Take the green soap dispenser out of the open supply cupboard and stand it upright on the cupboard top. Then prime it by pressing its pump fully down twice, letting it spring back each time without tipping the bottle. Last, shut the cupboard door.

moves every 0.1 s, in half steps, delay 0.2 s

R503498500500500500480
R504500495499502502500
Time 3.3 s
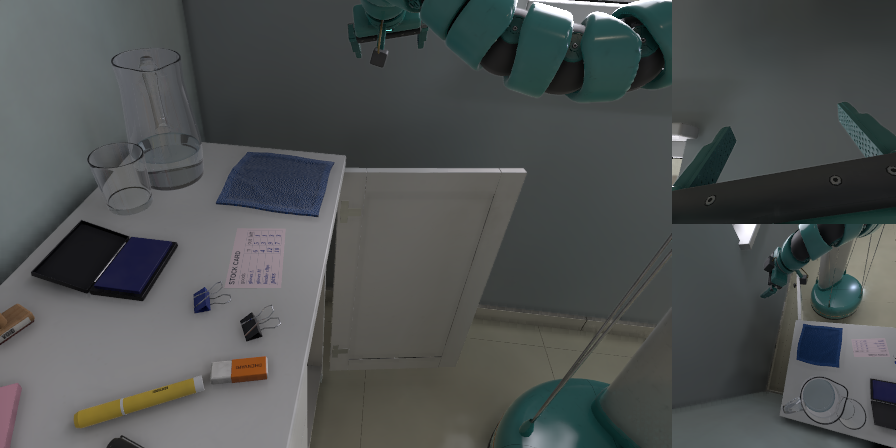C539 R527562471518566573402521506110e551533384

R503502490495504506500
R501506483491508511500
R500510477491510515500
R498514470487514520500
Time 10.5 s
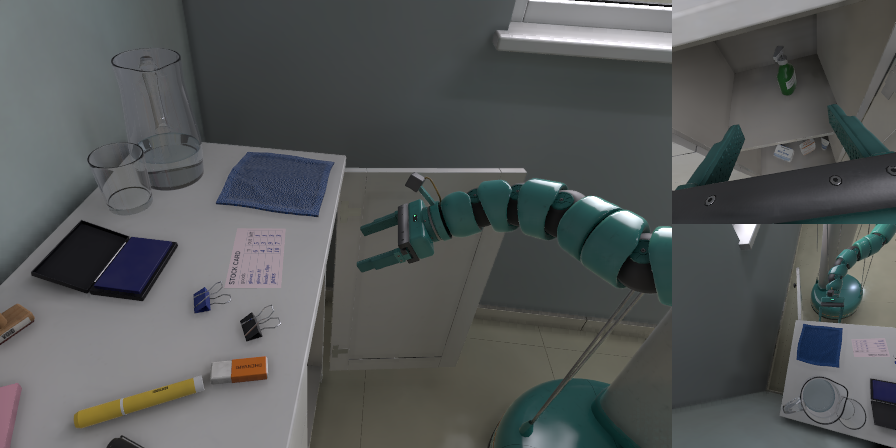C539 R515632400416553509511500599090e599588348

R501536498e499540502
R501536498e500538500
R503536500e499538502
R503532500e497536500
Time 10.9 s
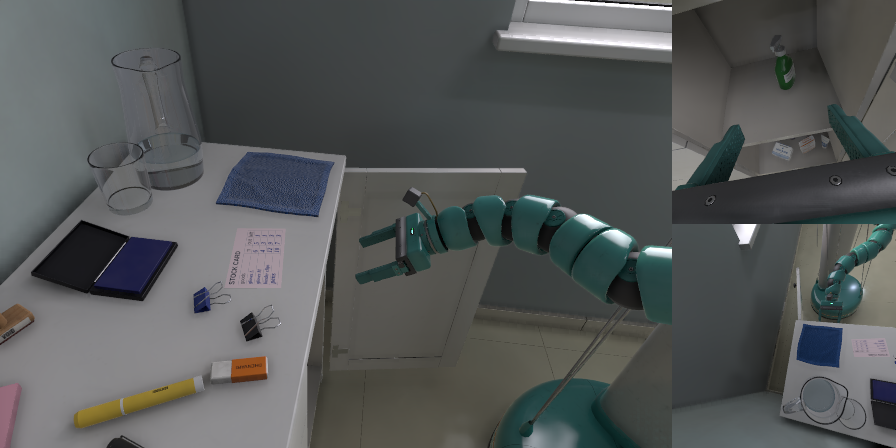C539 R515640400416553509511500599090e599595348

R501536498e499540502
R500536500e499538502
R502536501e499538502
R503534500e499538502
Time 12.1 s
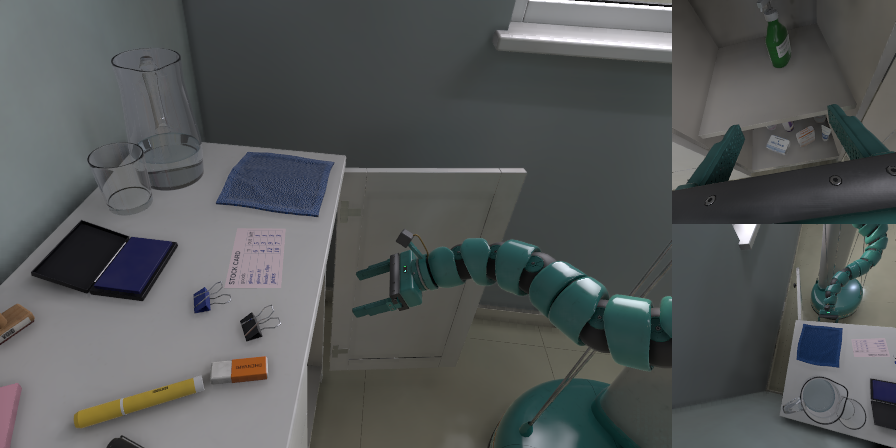C539 R515663400416553509511500599090e599619348

R503534500e499538502
R501534498e500538500
R501536498e499540502
R502536501e499538502
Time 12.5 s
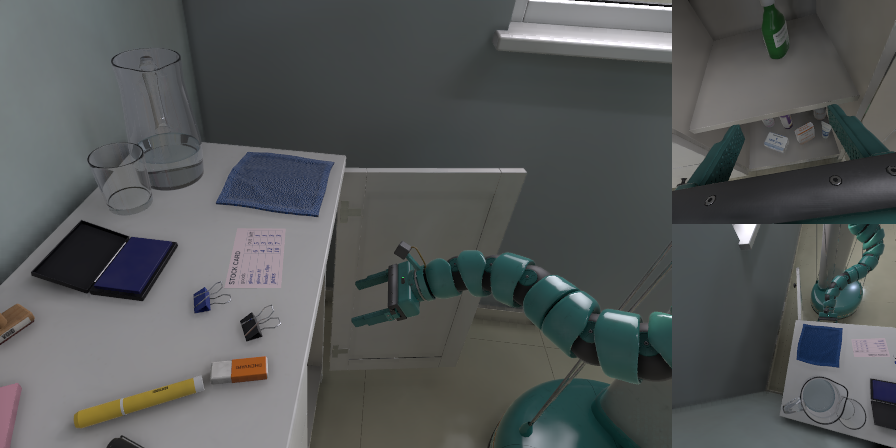C539 R515671400416553509511500599090e599626348

R502534501e499536502
R501530498e497534500
R501524498e497530498
R501516498e496522499
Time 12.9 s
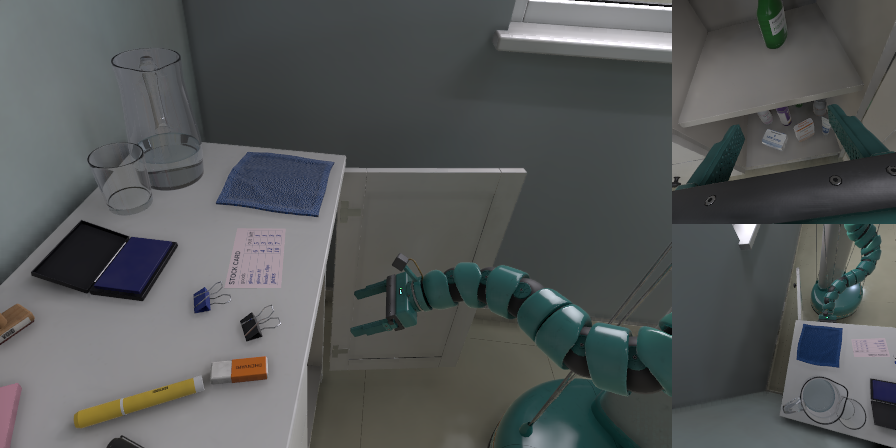C539 R515679400416553509511500599090e599634348

R500508500e497512500
hold
R501500498
hold
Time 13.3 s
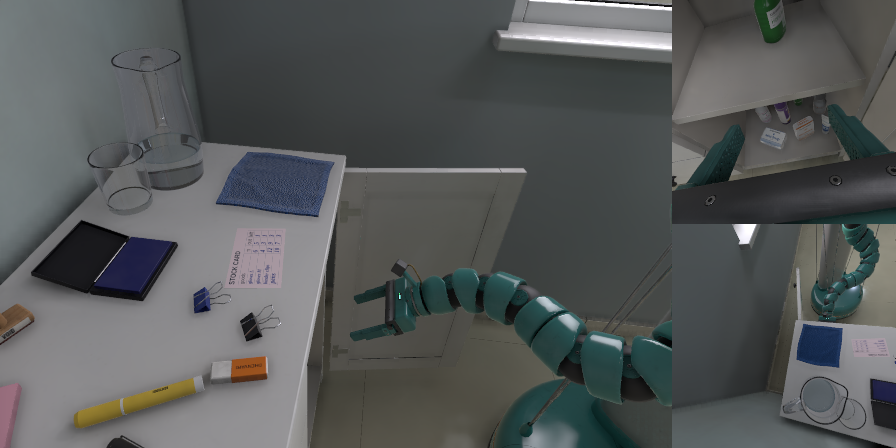C539 R515682400416553510511500599090e599639347

hold
R479502501500502500497
R453504502500506500497
R424504504500512500500e457506510
R406506503500514500500
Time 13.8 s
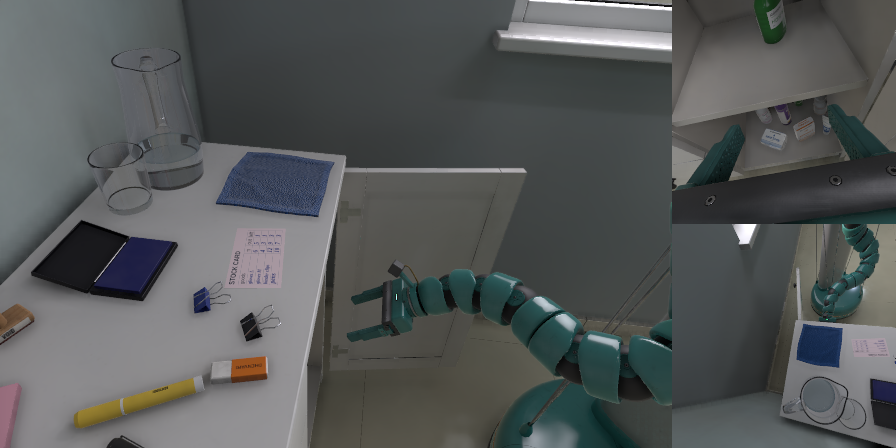C539 R512682400416553510512500599090e598639348

R395508505500516500500
R392506505500516500500e423490519
R395506505500516500500e426494527
R400504506500514500500e432494533
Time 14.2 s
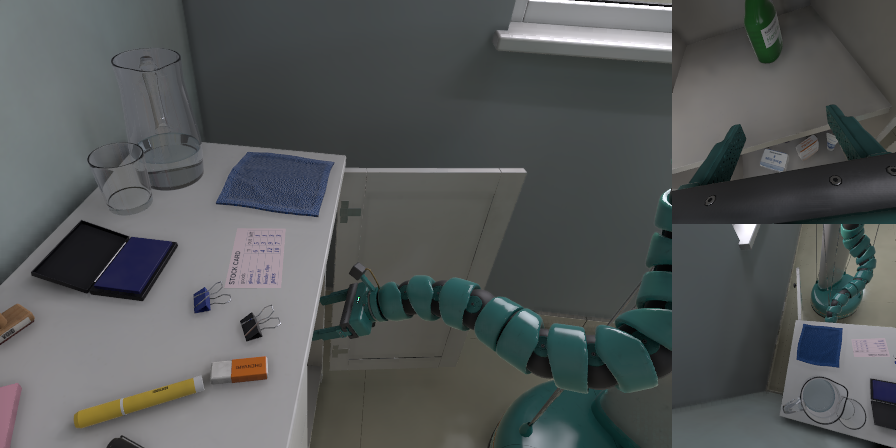C539 R491684401417553519522500597087e585638350

R419504503500512500500e440492532
R440502502500508500500e452490529
R452502501500506500500e464492527
R450500502499506502500e464492533
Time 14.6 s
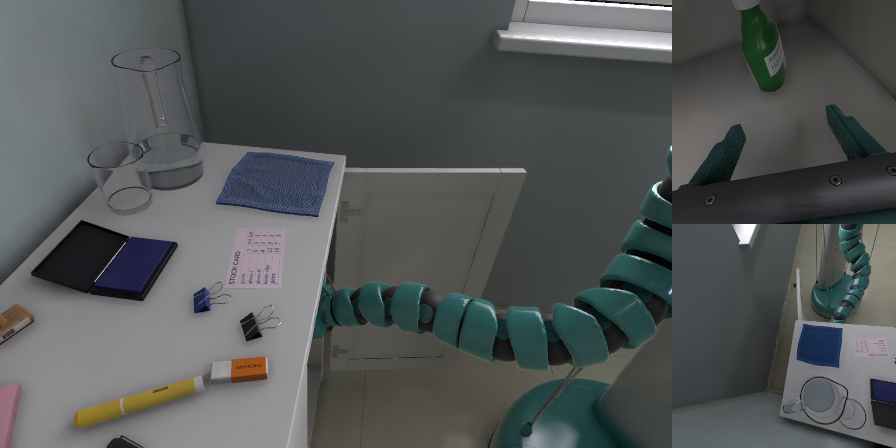C539 R472686402420553527532500595087e571637356

R453500502499506502500e468500538
R457502497500506500500
R458500498502506501500
R474498505
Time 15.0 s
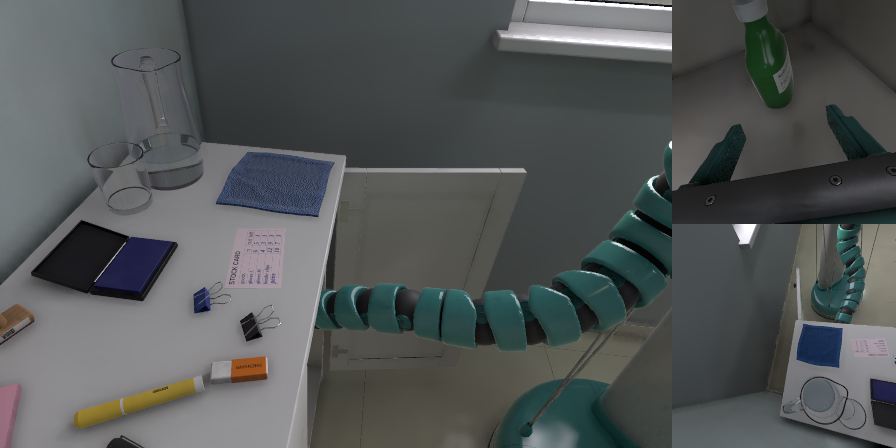C539 R462687402421554530536500593087e563635362

hold
hold
R502498497
hold
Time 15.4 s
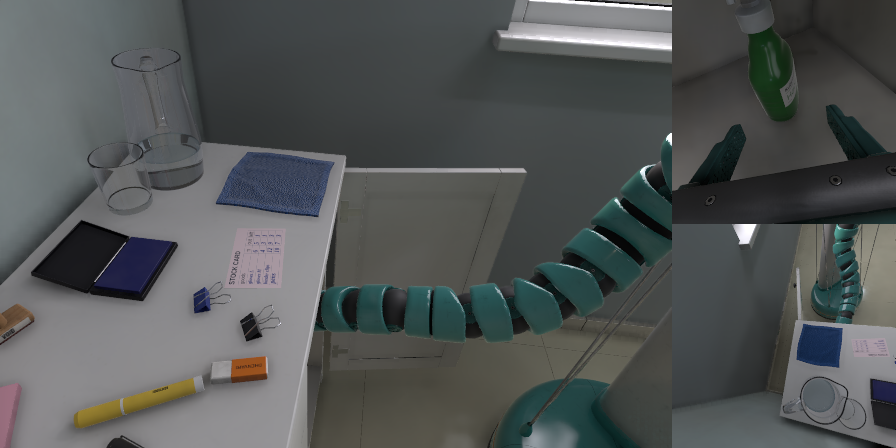C539 R457686403422553533539500592087e560638367

hold
R500496500
R499498502500500500492
R484500505
R465502513
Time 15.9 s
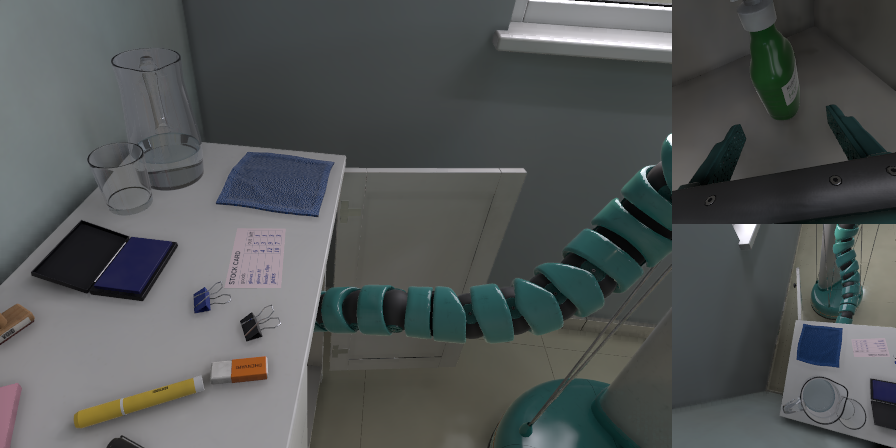C539 R457687402422553533538500592087e560637367

R451500521
R443498524500500500497
R443502524
R445502526
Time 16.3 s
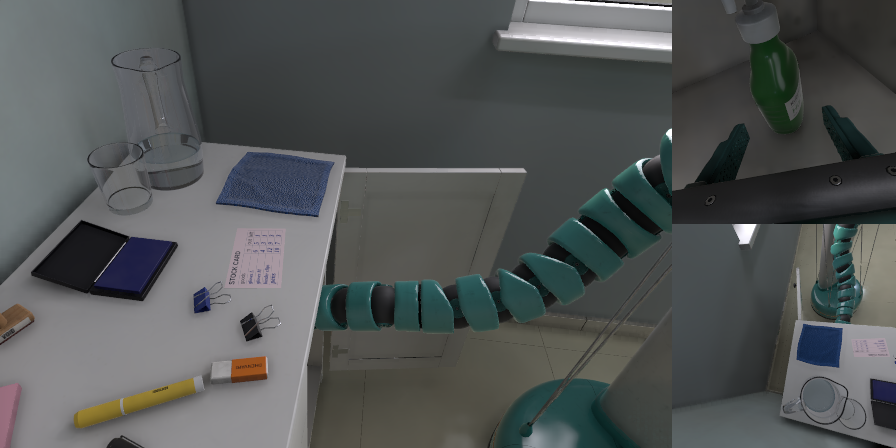C539 R451687405422553533538500592079e554638374

R458502518
R471498511
R488498506
hold
